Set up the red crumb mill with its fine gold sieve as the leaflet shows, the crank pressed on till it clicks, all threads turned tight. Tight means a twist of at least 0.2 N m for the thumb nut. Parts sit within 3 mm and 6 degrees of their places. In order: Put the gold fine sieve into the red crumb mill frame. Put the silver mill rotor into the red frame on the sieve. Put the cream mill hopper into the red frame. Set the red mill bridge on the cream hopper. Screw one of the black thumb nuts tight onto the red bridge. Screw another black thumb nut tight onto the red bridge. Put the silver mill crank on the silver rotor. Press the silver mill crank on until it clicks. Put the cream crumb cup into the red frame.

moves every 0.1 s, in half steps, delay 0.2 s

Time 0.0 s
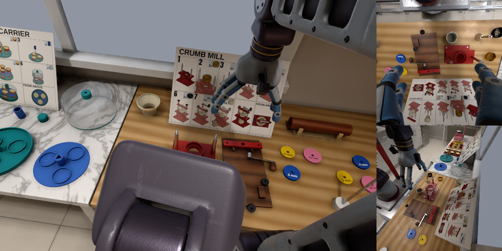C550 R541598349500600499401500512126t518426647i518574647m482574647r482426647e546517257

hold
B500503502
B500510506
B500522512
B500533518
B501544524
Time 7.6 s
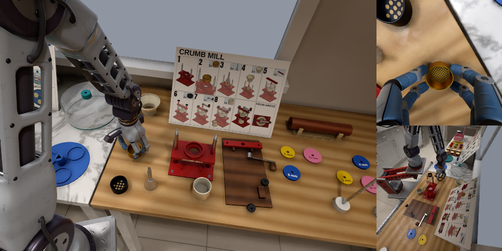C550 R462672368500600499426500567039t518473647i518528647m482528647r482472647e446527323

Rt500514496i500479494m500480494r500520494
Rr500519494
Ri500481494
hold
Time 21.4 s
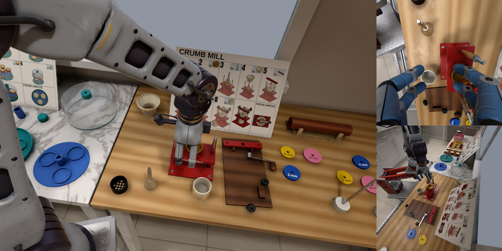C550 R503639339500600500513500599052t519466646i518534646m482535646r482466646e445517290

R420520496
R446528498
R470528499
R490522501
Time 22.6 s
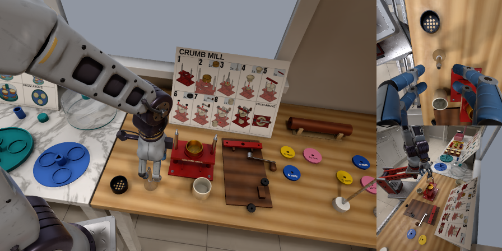C550 R484649336500600499513501599043t519470646i518530646m482531646r482470647e441517289

R500526500t500501500i500498500m500498500r500503500
R500514500t500505499i500491498m500491498r500509498
Rt500501500i500499500m500499500r500502500
Rt500503501i500498501m500497501
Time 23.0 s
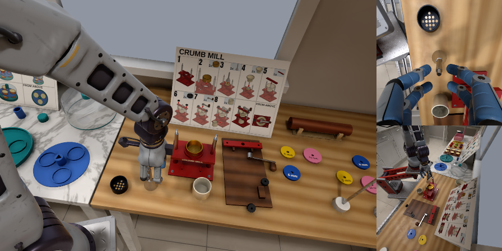C550 R484655336500600499513501599028t519477646i518521646m482523646r482479646e445518293

R500500500t500501500i500498500m500498500r500502500
Rt500507498i500489497m500489497r500511497
Rt500502500i500498500m500498500r500502500
Rt500502501i500497501m500498501r500503501
Rt500501502i500499502m500499502r500501502
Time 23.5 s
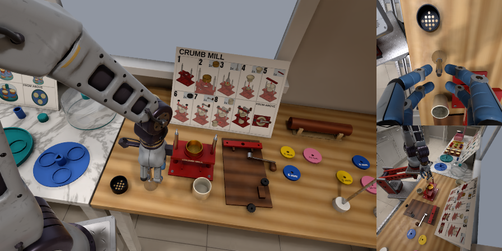C550 R484655336500600499513501599014t519483645i518514645m482515645r482487645e445518293

Rt500503501i500497501r500503501
Rt500505500i500495500m500496500r500505500
Rt500506500i500494500m500495500r500505500
Rt500506500i500499500m500495500r500505500
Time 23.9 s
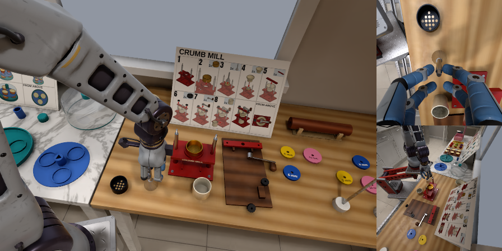C550 R484655336500600499513501599011t519485647i518513647m482514647r482488647e445518293

Rt500500499m500495500r500505500
Rm500495500r500504500
Rm500495500
Rt500510497i500488495m500492496r500509495
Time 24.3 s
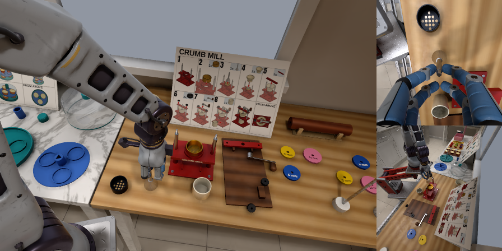C550 R484655336500600499513501599009t519487647i518513648m482509647r482494647e445518293

Rt500516494i500479490m500483490r500518490
Rt500520492i500473486m500478486r500524485
hold
Ri500473486m500479488r500522487
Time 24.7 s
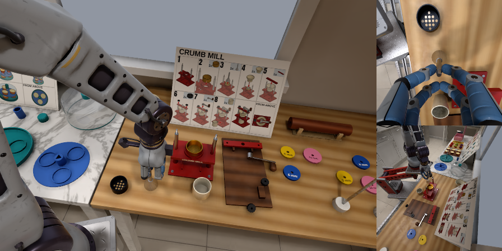C550 R484655336500600499513501599006t519490646i518512647m482506646r482495646e445518293

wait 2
R500486500
R502468500
R514446499502498500500
R530432499
R555426498500500500500
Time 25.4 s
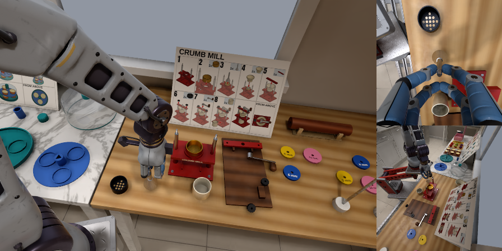C550 R484651336500600499513501599005t519490647i518512647m482506645r482496646e441517289

R576428500
R588432507
R587432517
R579432536
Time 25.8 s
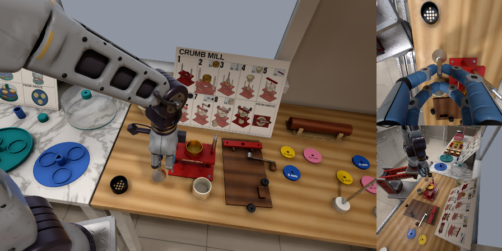C550 R496637336500600500512500599005t519490647i518512647m482506645r482496646e440517287

R567432551
R557436568
R546446575
R535480568
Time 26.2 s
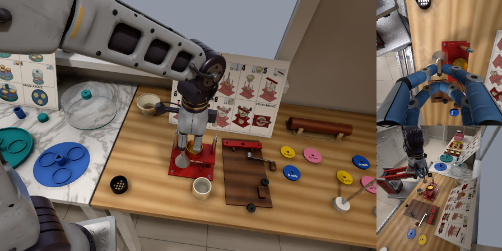C550 R511623344500600500512500599005t519490647i518512647m482506645r482496646e447518292

R525516549
R513534526
R505532511
R500518500
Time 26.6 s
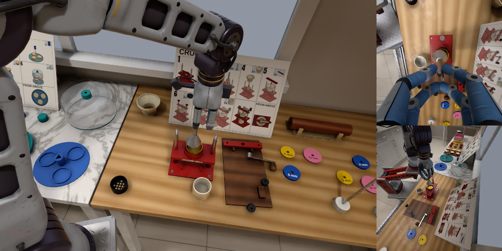C550 R518621356500600499512501599005t519490647i518512647m482506645r482496646e454521299

hold
hold
R500500500
hold
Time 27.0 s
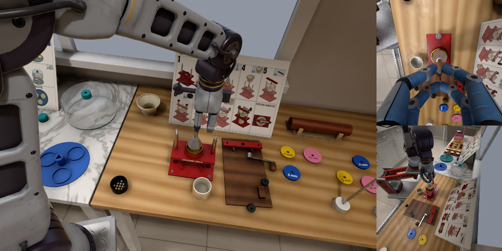C550 R518624356500600500512500599005t519490647i518512647m482506645r482496646e455521300

R500502500
R500506500
R500510500500500502500
R500510498
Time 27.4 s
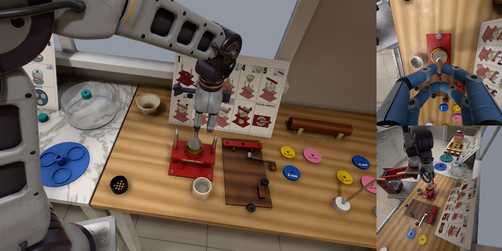C550 R518625356500600500512500599005t519490647i518512647m482506645r482496646e455521300

R500510498
R500510500
R500512500
R500512500
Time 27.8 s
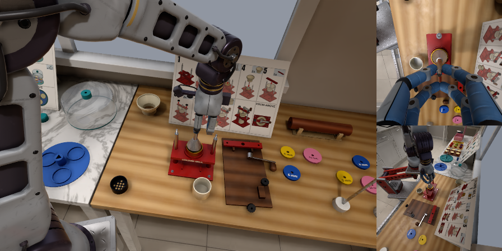C550 R518627356499600500512501599005t519490647i518512647m482506645r482496646e456521301

R500512500
R500512500
R500510500
R500510500
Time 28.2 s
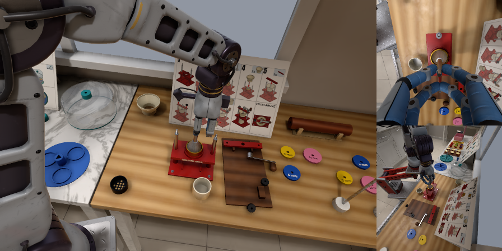C550 R518629356499600499512501599005t519490647i518512647m482506645r482496646e457522301

R500510500
R500512500
R500512500
R500510500t499518491i500474487
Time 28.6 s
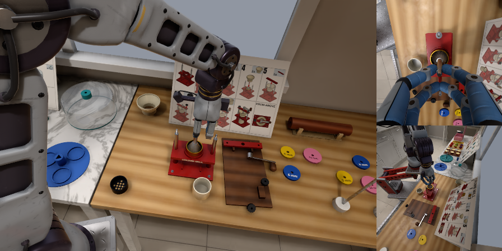C550 R518632356499600499512501599005t519490647i518512647m482506645r482496646e458522302

R500508500
R500498500
hold
hold
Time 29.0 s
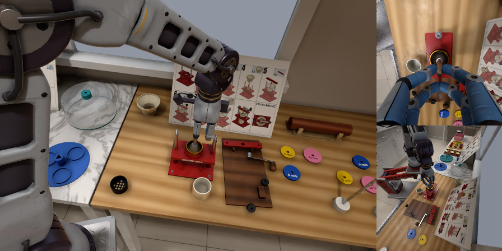C550 R518633356499600500512500599005t518490646i518512647m482506645r482496646e458522302

hold
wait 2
R500500500t500510496i500485494m500488494r500513494
Rt500501500i500498500m500499500r500501500
Rt500499500i500501500m500501500r500499500
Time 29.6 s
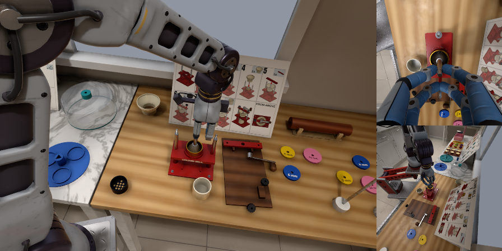C550 R518633356499600500512501599006t518490646i518512647m482506645r482496646e458522302

hold
Rt500500499i500501499m500500499r500500499
Rt500499499m500500499r500499499
Rt500496500i500504500m500504500r500496500
Rt500491500i500507500m500509501r500489501
Rm500511501r500488501
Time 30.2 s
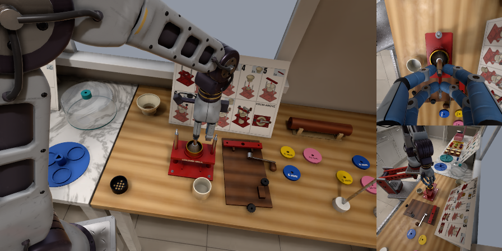C550 R518633356499600500512501599012t518487646i518515647m482509645r482493646e458522302

Rt500496500i500503500
Ri500501499r500495500
hold
hold
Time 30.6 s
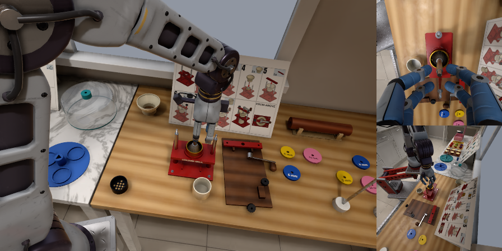C550 R518633356499600500512501599024t518480647i518520647m482519646r482481647e458522302

hold
R500486500t500497500i500503500m500504500r500496500
R500470500t500493500i500506500m500507500r500493500
R500450500t500490500i500509500m500510500r500490500
R496442502t500489500i500511500m500511500r500489500
R480440514t500489500i500512500m500512500r500488500
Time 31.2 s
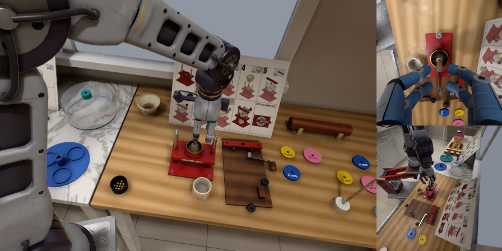C550 R518629356499600500512501599033t518475647i518524646m482524647r482476647e456521301

R461450530t500489500i500512500m500512500r500488500
R439482548t500489500i500512500m500512500r500488500
R424512558t500489500i500512500m500512500r500488500
R417534564t500489500i500512500m500512500r500488500
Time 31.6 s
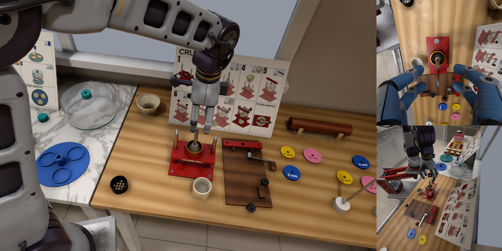C550 R513618360499600499512501599060t518461647i518538646m482538647r482462647e451520299

R417540564t500489500i500512500m500512500r500488500
R420544568t500489500i500512500m500512500r500488500
R426544571t501492500i500509500m500509500
R432544577
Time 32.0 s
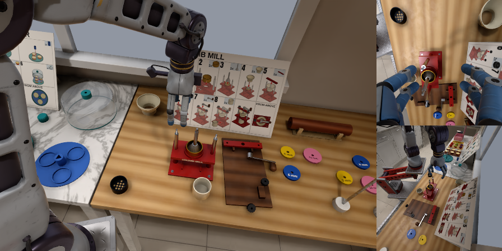C550 R497625373500600499512501599088t518447647i518552647m482552647r482448647e448521304

R437542582
R443544587t500499500
R450544589
R456544592
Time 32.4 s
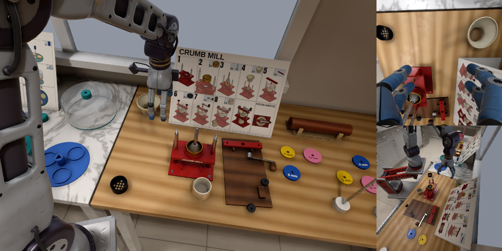C550 R484632386500600499512501599101t519442647i518559647m482559647r482442647e448523313

R462542595r500499500
R464546595
R466548591
R472550577
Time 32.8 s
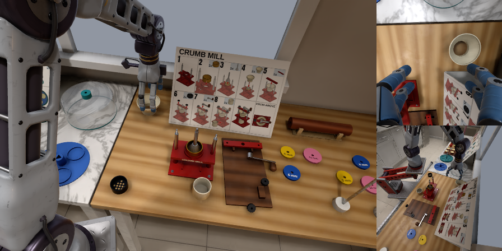C550 R474642407500600499512501599102t519441647i518559647m482559647r482441647e448533333

R479548562
R486542539
R492532519
R497518506
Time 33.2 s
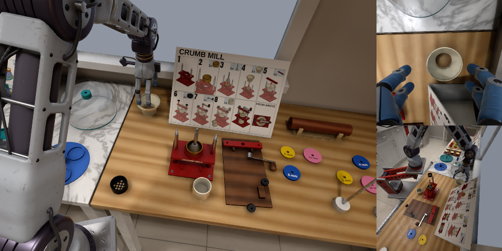C550 R469652422500600499512501599102t519441647i518559647m482559647r482441647e448541345

hold
hold
hold
R502510498t500503500i500498500m500498500r500502500
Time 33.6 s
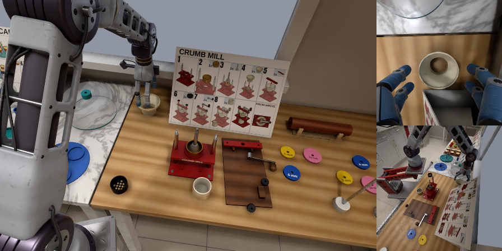C550 R468655423499600499512501599102t519441647i518559647m482559647r482441647e448542346

R504522496t500505501i500493501m500494501r500506501
R506534497500500498500t500501500i500499500m500499500r500500499
R504538496t500501500i500497500m500497500r500503500
R502536498t500508500i500487500m500487500r500513500
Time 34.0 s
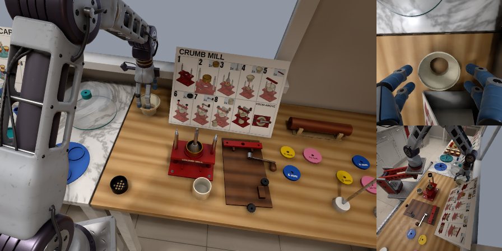C550 R469659423500600499512501599094t519444647i518555647m482556647r482444647e449543347

R500526500t500499500i500499500m500499500r500502500
R500514500t500498499i500504499m500504499r500497499
Rt500495499i500507499m500507499r500494499
Rt500499499
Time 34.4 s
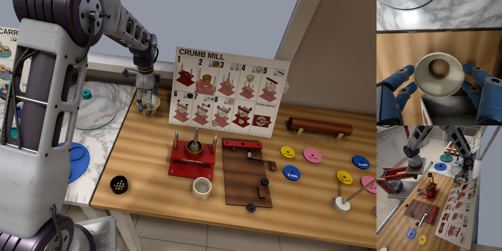C550 R469665423500600499512501599092t519445647i518553647m482553647r482447647e450545349

Ri500502500m500501500r500498500
hold
Rt500507500i500495500m500496500r500505500
Ri500494500m500495500r500506500
Rt500505500m500495500r500506500
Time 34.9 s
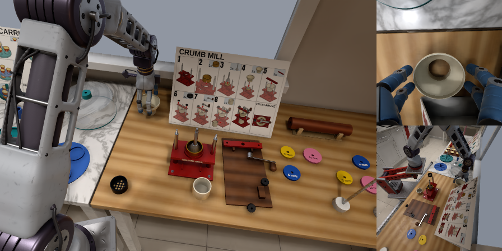C550 R469665423500600499512500599095t519445646i518556646m482556647r482444646e450545349

Ri500494500m500495500r500506500
Rt500496500i500499500m500499500r500506500
Rt500497500i500498500m500498500r500502500
Rt500504501i500490501m500490501r500510501
Rt500512501i500481500m500481500r500519500
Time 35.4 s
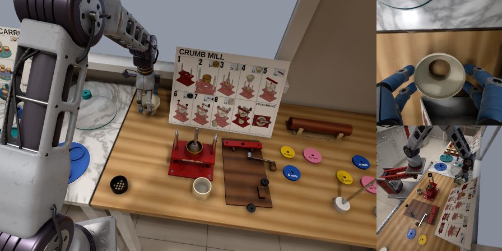C550 R469665423500600499512500599089t519447646i518552646m482552646r482450646e450545350

Rt500515500i500476499m500476499r500524499
Rr500525499
Rr500524498
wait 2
R500484500
R500466496
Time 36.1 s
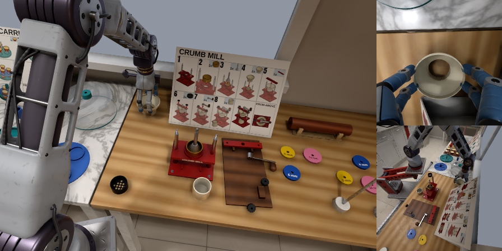C550 R469665423500600499512500599083t519450647i518549647m482549647r482450647e450545350

R506444483
R512432465
R518426440
R525430418
